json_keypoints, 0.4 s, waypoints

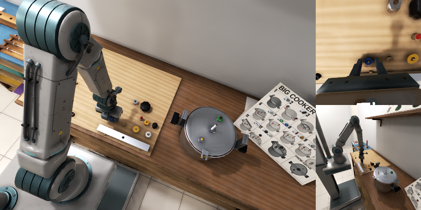R 362 3 812, 0 0 -100, 2 -100 0, 39. Base. Camera 100 -247 1626, 46 7 -88, 36 -93 11
{"arm": {"points": [362.7, 3.0, 931.8, 361.7, 32.8, 811.9, 362.7, -26.0, 811.7]}, "base": [0.0, 0.0, 0.000]}

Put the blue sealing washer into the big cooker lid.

{"arm": {"points": [363.2, 3.7, 929.4, 362.1, 23.8, 809.4, 362.3, -17.0, 809.5]}, "base": [0.3, 0.0, 0.001]}
